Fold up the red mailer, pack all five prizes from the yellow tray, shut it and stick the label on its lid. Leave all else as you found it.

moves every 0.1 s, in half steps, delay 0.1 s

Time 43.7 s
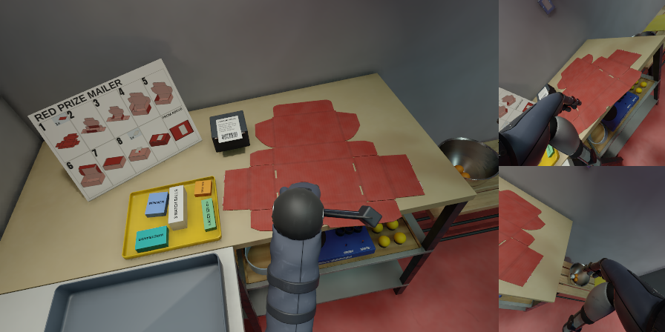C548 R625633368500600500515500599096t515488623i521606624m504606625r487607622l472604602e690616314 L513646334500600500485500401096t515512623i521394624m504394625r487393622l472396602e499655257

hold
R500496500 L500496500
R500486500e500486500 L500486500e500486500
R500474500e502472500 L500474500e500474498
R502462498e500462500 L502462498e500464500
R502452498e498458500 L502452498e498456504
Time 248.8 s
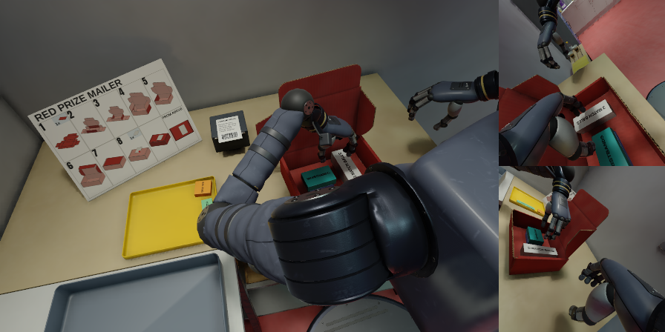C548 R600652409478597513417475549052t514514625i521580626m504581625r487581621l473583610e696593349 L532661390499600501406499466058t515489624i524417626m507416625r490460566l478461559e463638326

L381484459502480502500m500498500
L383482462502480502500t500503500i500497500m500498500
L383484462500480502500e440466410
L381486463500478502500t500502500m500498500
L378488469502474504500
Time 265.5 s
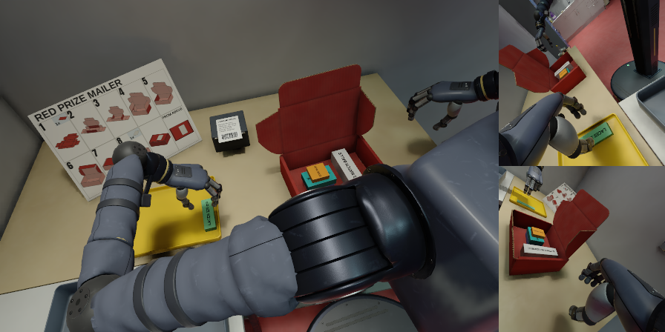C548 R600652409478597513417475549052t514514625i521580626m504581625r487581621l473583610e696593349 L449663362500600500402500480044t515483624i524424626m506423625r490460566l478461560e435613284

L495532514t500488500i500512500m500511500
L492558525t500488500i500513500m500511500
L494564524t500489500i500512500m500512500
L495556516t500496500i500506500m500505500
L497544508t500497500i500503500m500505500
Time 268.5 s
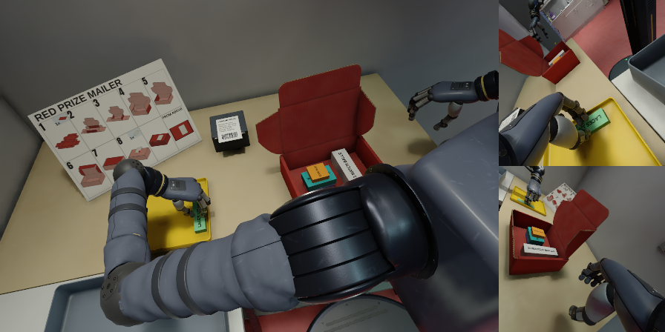C548 R600652408478597513417475549052t514514625i521580626m504581625r487581621l473583610e696593349 L440681366501600500402501480010t515466624i524440625m506441625r490460566l479461560e439622292

hold
L500500500500500500500t500501500i500498501m500499501
L500486500t500504500i501493501m500494501
L500464500498498502500t500502500i501496501m500496501
L502444500t500509500i500491500m500491500
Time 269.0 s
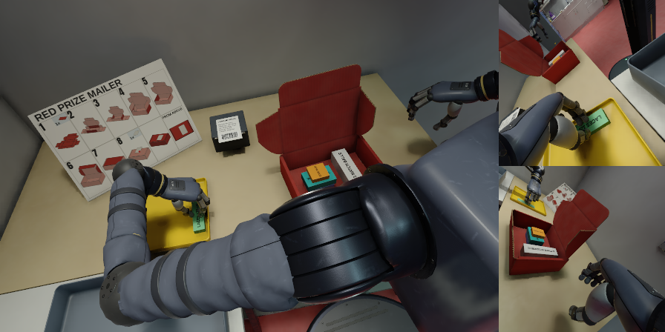C548 R600652409478597513416475549052t514514625i521580626m504581625r487581621l473583610e696593349 L439679366501600500402501480014t515468624i524439625m506438626r490460566l479461560e438620292

L504436498t500514500i500486500m500487499
L504452498
L502480500m500493500
L500496500500500500500
hold
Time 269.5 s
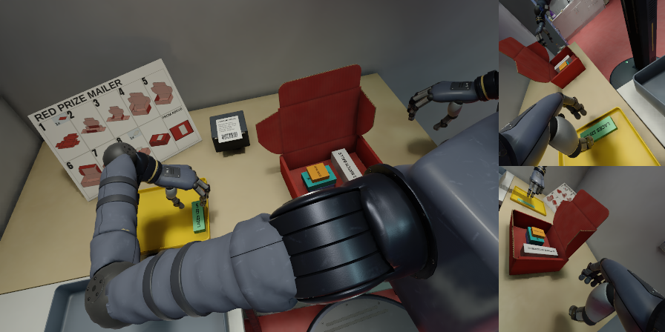C548 R600652408478597513417475549052t514514625i521580626m504581625r487581621l473583610e696593349 L440667366500600500402500480042t515481624i524425625m506424625r490460566l479461560e436617290

hold
L500524500
L500558502500502500500
L500574502
L500570500
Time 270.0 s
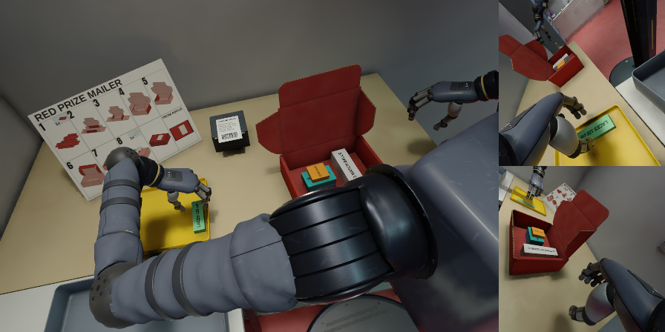C548 R600652408478597513417475549052t514514625i521580626m504581625r487581621l473583610e696593349 L440675366500600500402500480043t515482624i524424625m506424625r490460566l479461560e438621292

L500548498
L498528498t500498500m500501500
L498530498t500494500i500503501m500504500
Lm500504501
L494528497t500495500i500502501m500504501
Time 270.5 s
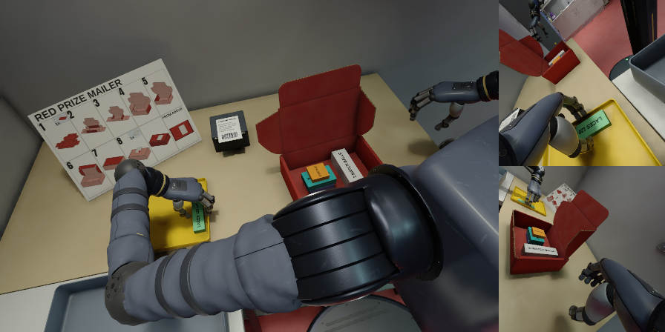C548 R601652408478597513417474549052t514514625i521580626m504581625r487581621l473583610e696593349 L441681367502600501402502480036t515479624i524427624m506428625r490460566l479461560e440623293

Lt500496500i500502501m500504500
Lt500496500m500505500
Lt500495500m500505500
Lt500495500m500505500
Lt500495500i499502501m500505500
